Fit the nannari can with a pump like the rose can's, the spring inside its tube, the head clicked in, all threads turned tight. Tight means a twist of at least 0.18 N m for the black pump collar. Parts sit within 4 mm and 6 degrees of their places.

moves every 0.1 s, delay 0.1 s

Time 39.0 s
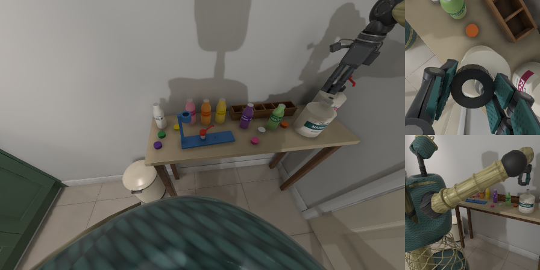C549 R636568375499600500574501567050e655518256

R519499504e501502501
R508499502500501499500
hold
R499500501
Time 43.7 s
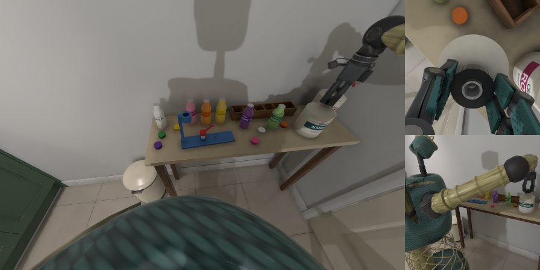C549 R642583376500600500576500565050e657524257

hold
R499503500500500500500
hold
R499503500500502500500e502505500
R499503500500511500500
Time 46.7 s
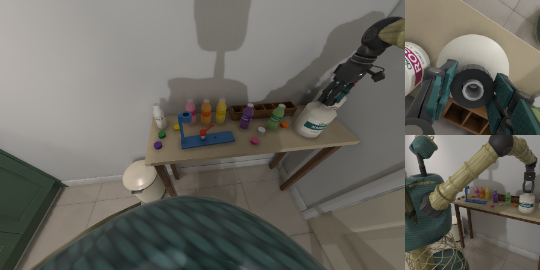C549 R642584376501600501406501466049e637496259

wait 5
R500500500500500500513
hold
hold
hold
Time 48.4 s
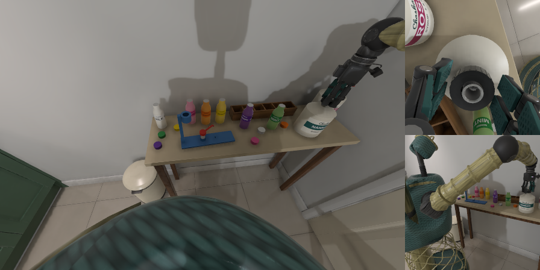C549 R642585375500600500455500411063e643502258

R500500500500446500500e514518498
R500500500500447500500
R499500500500447500500e511517499
R499500500500446500500
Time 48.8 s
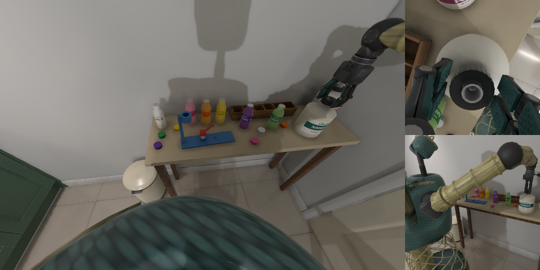C549 R642585375500600500543500409063e651512257

R500500500500446500500e510516499
R500500501501446501500
R499500500500446501500e509516499
R500500499500446500500
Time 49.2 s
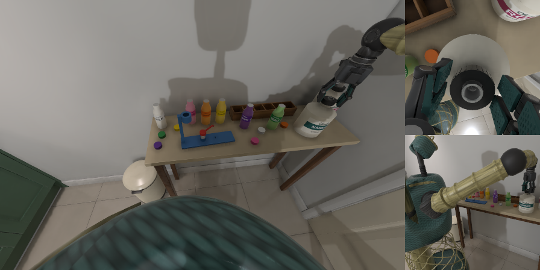C549 R642585375500600500595500469063e655518256

R499500500500446500500e507514500
R499500500501447500500
R499500500501448501500e506512500
R500500500500448500500e506513501
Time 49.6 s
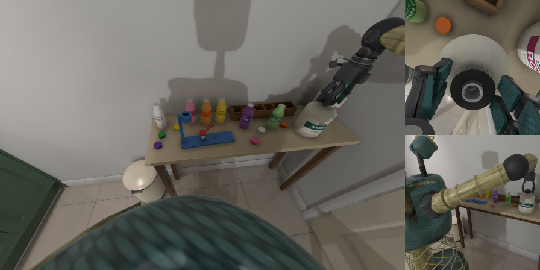C549 R642585375500600500589500546063e657524256

R500500500500449500500
R499500500500454500500e504510501
R499499500500463500500
R499500500500475500500
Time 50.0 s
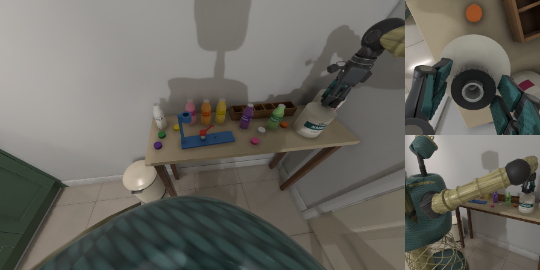C549 R642585375500600500541500591063e659528257

R499500501500488500500
hold
hold
R500499500500501500477
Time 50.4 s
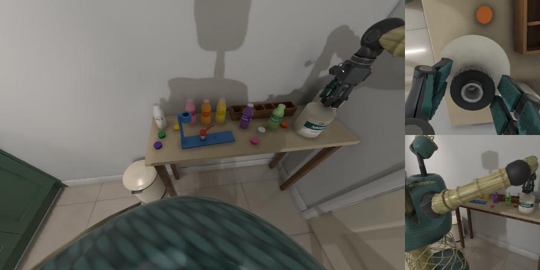C549 R642585376500600500530500595063e659528257

hold
hold
R499500499
R499500499500505500500
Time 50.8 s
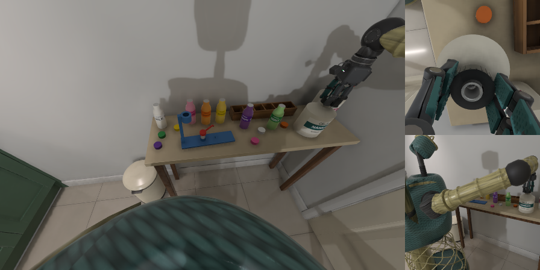C549 R642584376500600500531500595049e659528257

R499500500500515500500e500500499
R499500500500528500500
R499500500500541500500e497493499
R499501500500549500500
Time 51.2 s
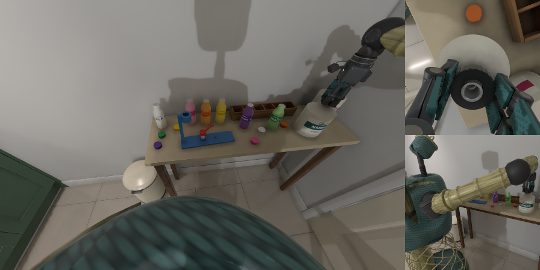C549 R642584376500600500565500576049e658526257

R499501500500551500500e496489499
R499501500499552499500
R499501500499553500500e495490500
R499501500499554500500
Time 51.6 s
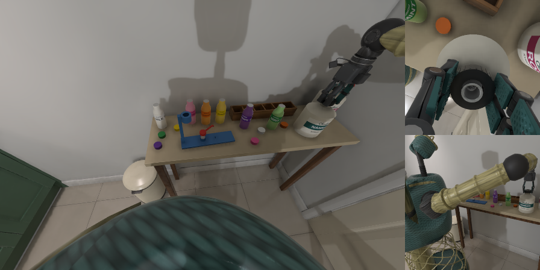C549 R642585376500600500600500508049e656521256

R500501500499554499500e493488501
R500501500499554499500
R500501500499554500500e492487502
R500501500499554500500
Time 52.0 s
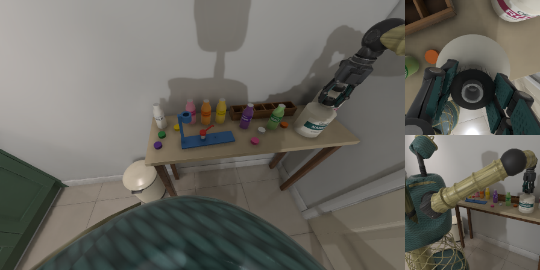C549 R642585376500600501575501433049e653515256

R500501500499554500500e490486503
R500501500498554500500
R500501500498554500500e489486504
R500501500498554500500
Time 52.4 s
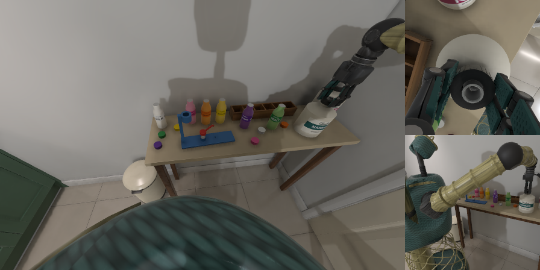C549 R642585376500600501513501401049e650510257

R500501500498554500500e486484504
R500501500498554500500
R500501499498554500500e484483506
R500501499498551500500
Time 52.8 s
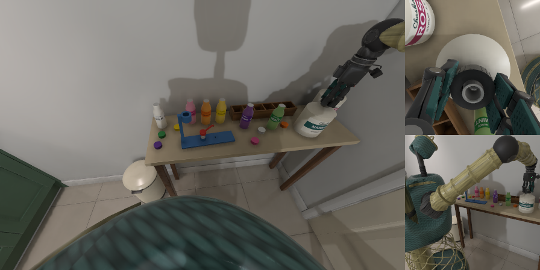C549 R642585376500600502430501429049e643501258

R500501499498541500500e487488506
R500501499498528501500
R500501499498514501500
hold
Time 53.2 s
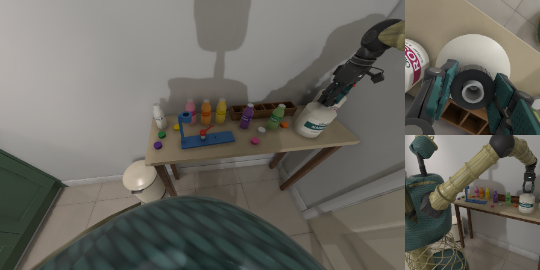C549 R642585376501600501406501466049e638496259

hold
R500500500500500500500
hold
hold
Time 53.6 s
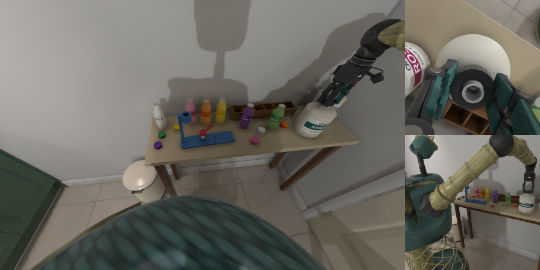C549 R642585376501600501406501467049e638496259

hold
R500500500500500500500
hold
hold
hold
R500500500500500500514
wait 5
R499499500500499500500
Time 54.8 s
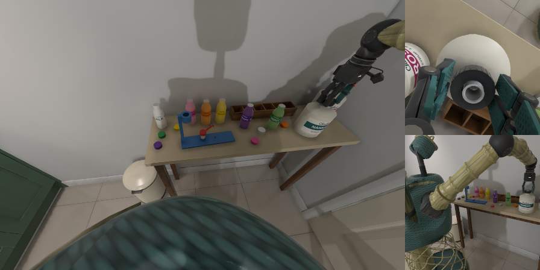C549 R642585376501600501406501467063e638496259

R499500500499490501500
R499500499499478501500
R500501499499465500500e513514497
R500500500500453500500
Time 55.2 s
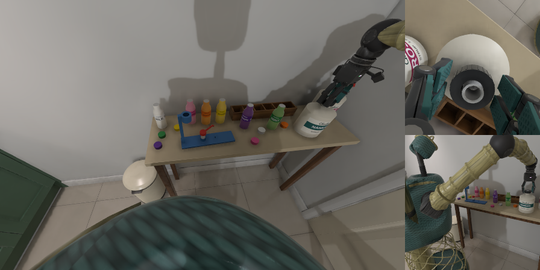C549 R642585375500600500416500446063e641499259

R500500500500447501500e517519496
R499500500500446501500
R500501500501446500500e515518497
R499500500501446500500
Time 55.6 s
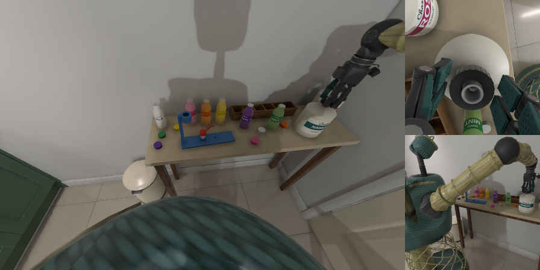C549 R642585375500600500478500402063e647507257

R500500500500447500500e513518498
R499500500500446500500
R500500500500446501500e511517499
R499499500500446501500
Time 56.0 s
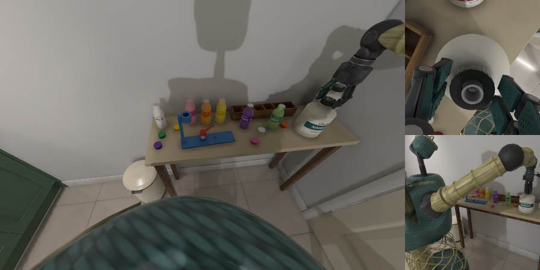C549 R642586375500600500555500417063e652514257

R499500500501446500500e509515500
R499500500501446500500
R500500500500446500500e507515500
R500500500500447500500
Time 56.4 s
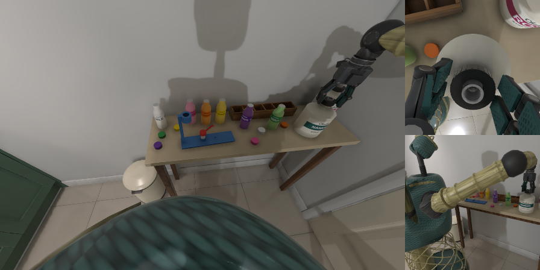C549 R642585375500600500598500483063e656520256

R499500500500447500500e506513501
R499499500500448500500
R500500500500449501500e506513501
R500500501500449501500
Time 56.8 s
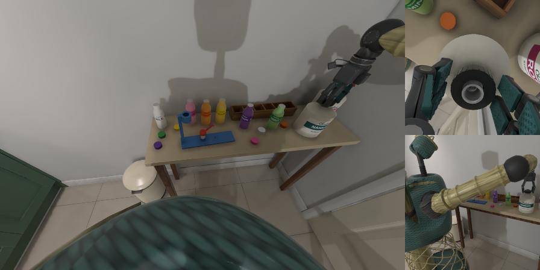C549 R642585375500600500582500558063e658526257

R500501500501455500500e505511500
R498500500501465500500
R499500500500478500500
R499499500500491500500
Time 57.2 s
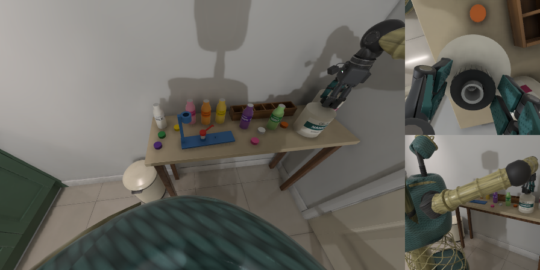C549 R642586375500600500535500594063e659529257

hold
R500499500500500500477
hold
hold
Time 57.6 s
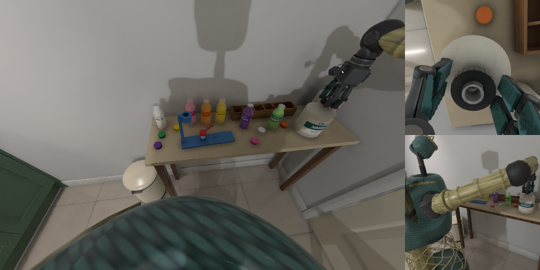C549 R642585376500600500531500595051e659529257

hold
hold
R499500500500507500500
R499500500500518500500e499498500
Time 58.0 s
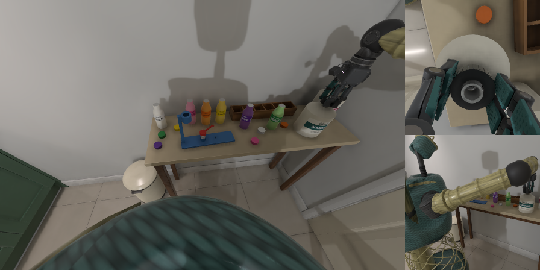C549 R642585376500600500534500594050e659528257

R499500500500532500500
R499500500499543500500e497493500
R499500500499549500500
R499500500499551500500e495490500
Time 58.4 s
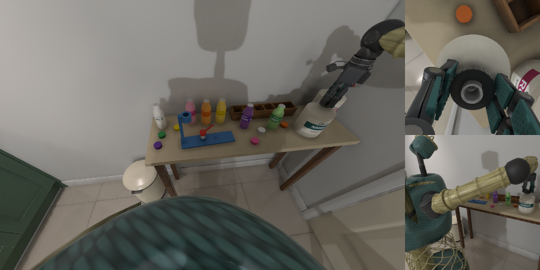C549 R642586376500600500581500559050e658525256

R499500500499545500500
R499500500499532500500
R499500500499522500500e498496501
R500500500499518500500
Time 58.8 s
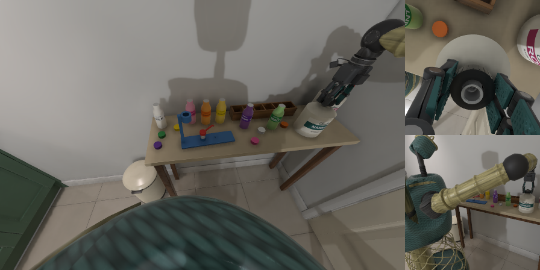C549 R642585375500600501599500511050e656522256

R500500500499517500500
R500500500499517500500
R499500500499523500500e497496501
R499500500499537500500
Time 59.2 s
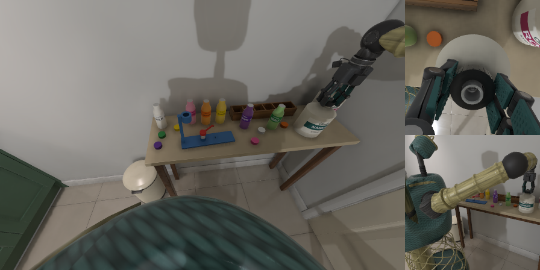C549 R642586375500600500598500481050e655520256

R499501500499549500500e493489501
R500501500499553500500
R500501500499554500500e492487502
R500501500499554500500
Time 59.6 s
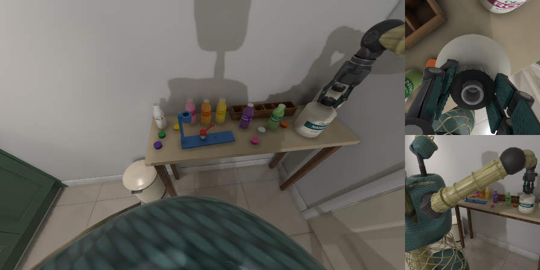C549 R642586376500600501558501419050e652514256

R500501500499554500500e490485503
R500501500499554500500e489486503
R500501500499554500500
R500501500498554500500e486484504
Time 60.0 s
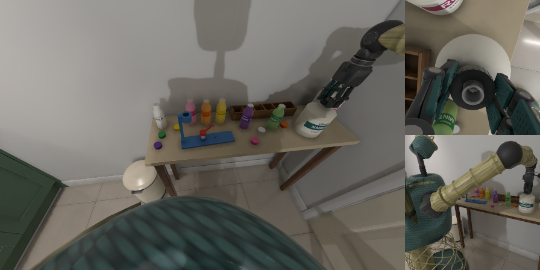C549 R642586376500600501481501402050e647507257

R500501500498554500500
R500501500498554500500e485483505
R500501500498550500500
R500501499498540500500e487489505
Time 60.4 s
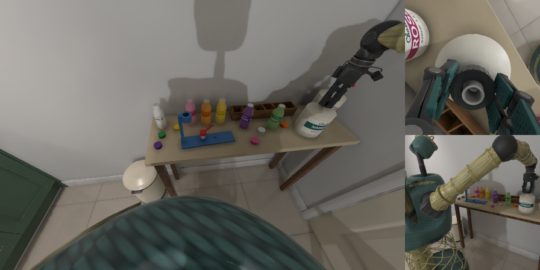C549 R642586376500600501417501444050e641500259

R500501499498526500500
R500500499499512501500
R500500499499504501500
hold
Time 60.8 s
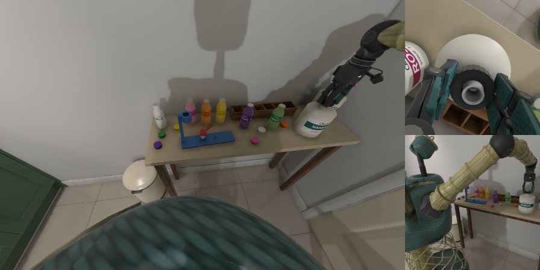C549 R642586376501600501406501466050e639497259

hold
R500500500500500500500
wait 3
R500500500500499500513
hold
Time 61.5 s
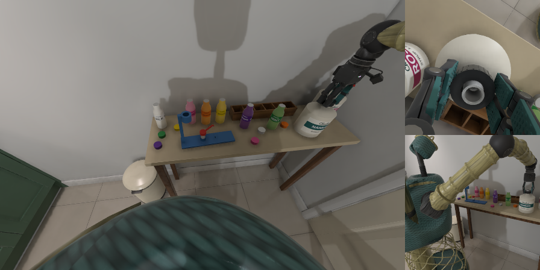C549 R642586376501600501406501466050e638497259

hold
hold
R499499500499497500500
R499499499499487501500
